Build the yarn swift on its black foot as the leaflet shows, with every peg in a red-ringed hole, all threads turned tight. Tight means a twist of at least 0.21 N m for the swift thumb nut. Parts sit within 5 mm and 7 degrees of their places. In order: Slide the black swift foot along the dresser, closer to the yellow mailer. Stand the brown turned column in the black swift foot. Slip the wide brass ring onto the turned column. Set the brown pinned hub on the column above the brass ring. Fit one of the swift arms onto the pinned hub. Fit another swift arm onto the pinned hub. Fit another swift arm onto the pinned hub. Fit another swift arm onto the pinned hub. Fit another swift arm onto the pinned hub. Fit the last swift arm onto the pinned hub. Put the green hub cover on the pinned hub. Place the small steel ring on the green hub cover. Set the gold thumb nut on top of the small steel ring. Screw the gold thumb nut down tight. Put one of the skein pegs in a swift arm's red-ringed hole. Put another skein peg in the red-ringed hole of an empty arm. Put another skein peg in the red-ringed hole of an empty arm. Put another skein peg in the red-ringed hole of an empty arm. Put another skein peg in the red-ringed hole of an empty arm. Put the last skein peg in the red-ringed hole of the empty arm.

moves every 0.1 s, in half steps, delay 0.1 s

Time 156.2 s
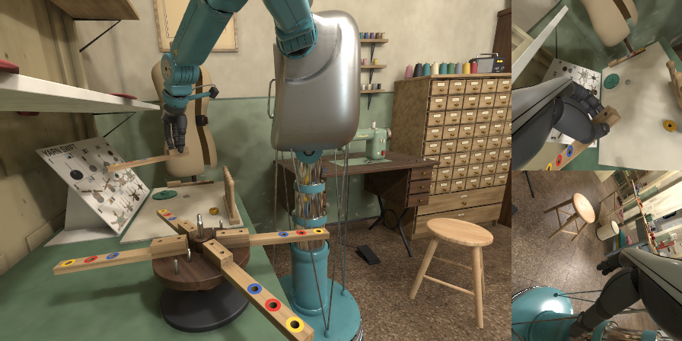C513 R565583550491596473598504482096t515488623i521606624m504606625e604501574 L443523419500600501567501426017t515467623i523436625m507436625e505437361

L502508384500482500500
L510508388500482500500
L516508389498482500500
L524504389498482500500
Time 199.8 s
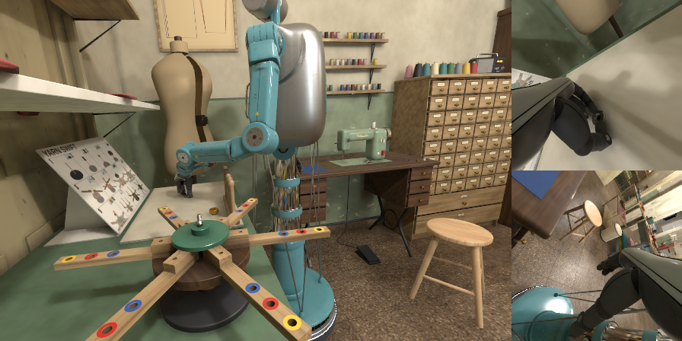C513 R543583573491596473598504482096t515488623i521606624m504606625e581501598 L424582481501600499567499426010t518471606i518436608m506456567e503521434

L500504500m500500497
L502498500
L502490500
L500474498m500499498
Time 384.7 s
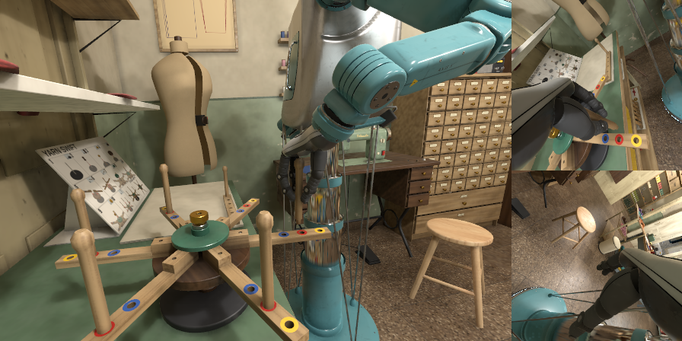C513 R559563526497596472600504504096t515488623i521606624m504606625e576476577 L520540357493600502566506425005t515463624i524445625m506441625e599472361

L500500492500500498500
L501502482
L503504476498500496500
L503504478
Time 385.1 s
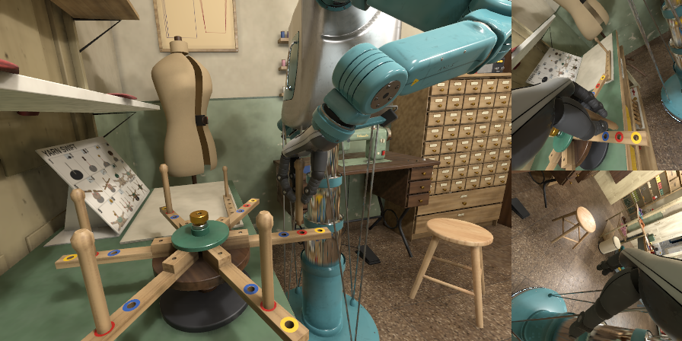C513 R559564526497596472600504504096t515488623i521606624m504606625e576476577 L520540355494600502566506426005t515463624i524445625m506441625e598471360

L502502486
L500500496
hold
hold
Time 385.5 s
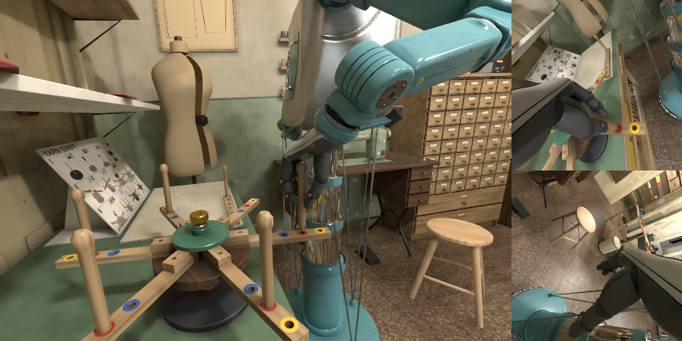C513 R559563526497596472600504504096t515488623i521606624m504606625e576476577 L520540352495600501567504425005t515463624i524445625m506441625e597471358

hold
L500504500500500498500
L500508502
L500510500
L500510500
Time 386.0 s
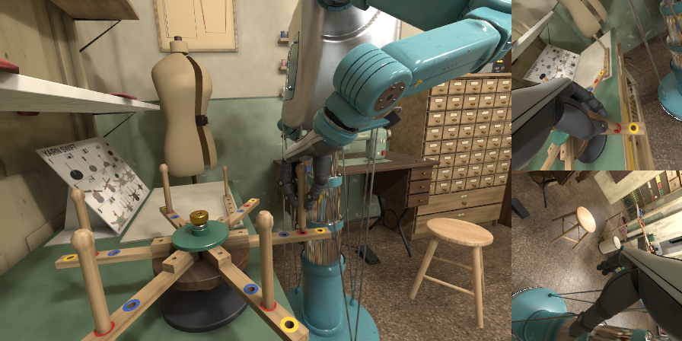C513 R559563526497596472600504504096t515488623i521606624m504606625e576476577 L521541352496600501567504425005t515463624i524445625m506441625e597471358

L500510500
L500512500
L500512500
L500512500
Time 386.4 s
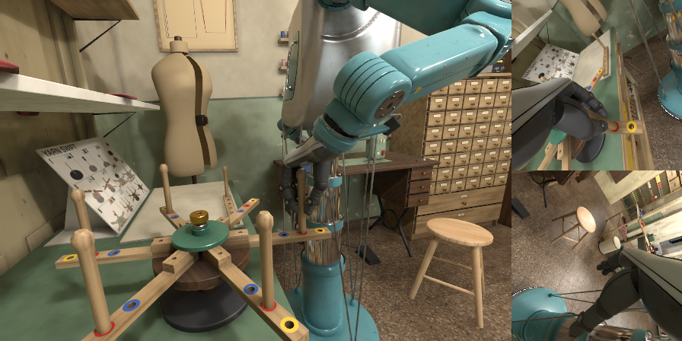C513 R559563526497596472600504504096t515488623i521606624m504606625e576476577 L520544352496600501567504425005t515463624i524445625m506441625e596473359

L500510500
L502510500
L500500500
hold
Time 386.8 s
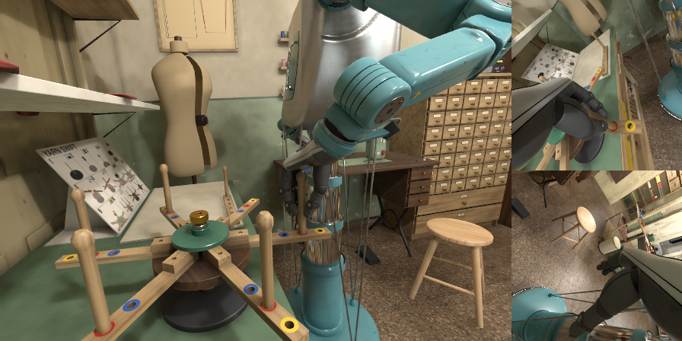C513 R559564526497596472600504504096t515488623i521606624m504606625e575476577 L521545352495600501567504425005t515463624i524445625m506442624e596473359

L500500498
hold
hold
hold
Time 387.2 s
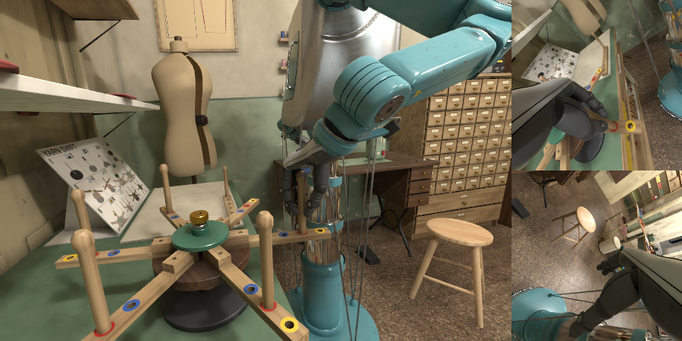C513 R559564526497596472600504504096t515488623i521606624m504606625e575476577 L521545352496600501567504425005t515463624i524445625m506441625e596473359

Lt500494498i499502499m500503499
Lt500499500i500501500m500501500
Lt500501500i500499500m500499500
Lt500502500i500498500m500498500
Lt500502500i500498500m500498500
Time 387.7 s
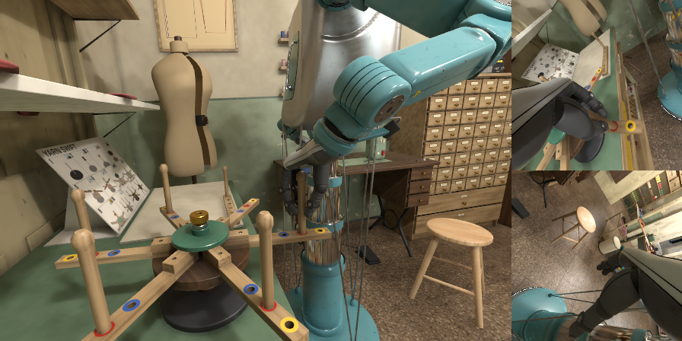C513 R559563526497596472600504504096t515488623i521606624m504606625e576476577 L520545352496600501567504425007t515464624i524444625m506441625e596473359

Lt500503500i500497500m500497500
Lt500508500i500490500m500492500
Lt500508500
Lm500496500
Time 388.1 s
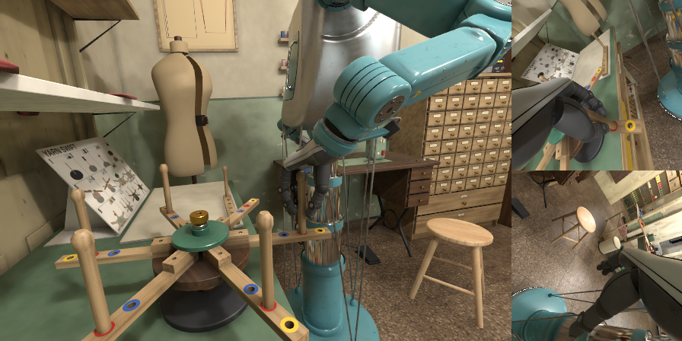C513 R559563526497596472600504504096t515488623i521606624m504606625e576476577 L521545352496600501567504425019t515470624i524437625m506434625e596473359

Lt501503500i500497500
hold
hold
Lt500501500
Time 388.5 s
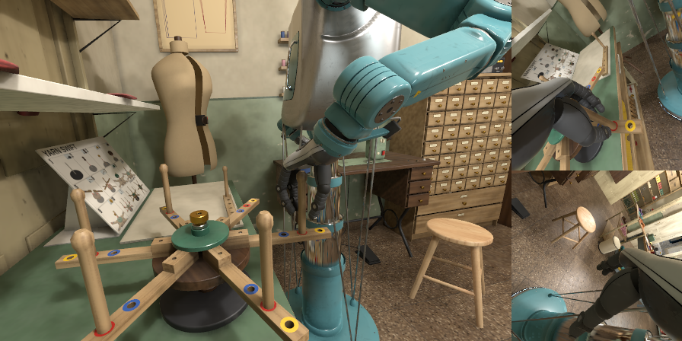C513 R559563526497596472600504504096t515488623i521606624m504606625e576476577 L520545352496600501567504425027t515474624i524432625m506432625e596473359

hold
hold
L510498508
L519494519t500501500i500499500m500499500
L523486537
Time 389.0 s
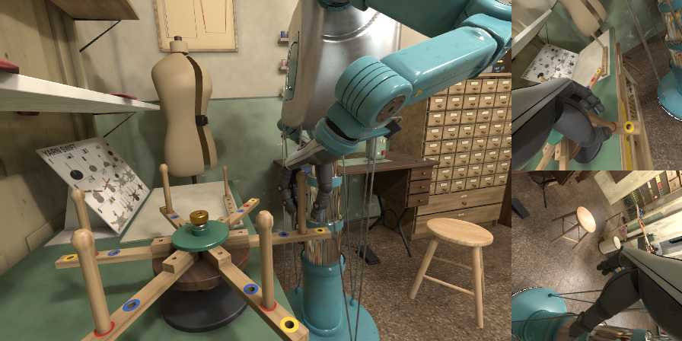C513 R559563526497596472600504504096t515488623i521606624m504606625e576476577 L522544353496600501567504425027t515474624i524432625m506432625e597473359

L518476553
L490464566500502500500
L460456573500504500500
L442452574500506500500
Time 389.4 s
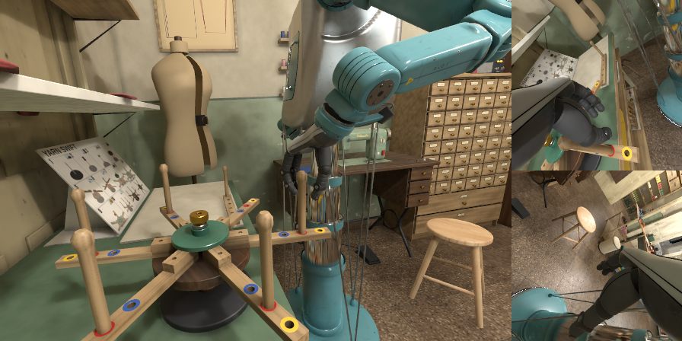C513 R559564526497596472600504504096t515488623i521606624m504606625e575476577 L522538365496600501566503425029t515475624i524431625m506431625e603470363

L436454574
L432458576500504500500
L433462580500506498500
L431468582500506498500e424546486
